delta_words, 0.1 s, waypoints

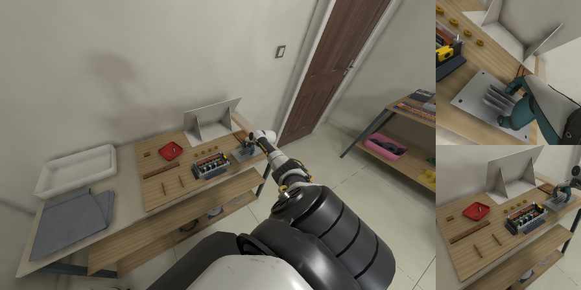R 198 718 655, 0 100 0, -48 0 88, 57, tips 15 11 124, 24 83 125, 7 82 125, -10 40 66, -22 39 60. Base. Head -39 45. Camera 760, 0 71 70, 100 0 0

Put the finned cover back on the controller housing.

R down 2 near 1 tipaway 0 close 1t500500500i500500500r500500500l500500500 B500500500 E502500
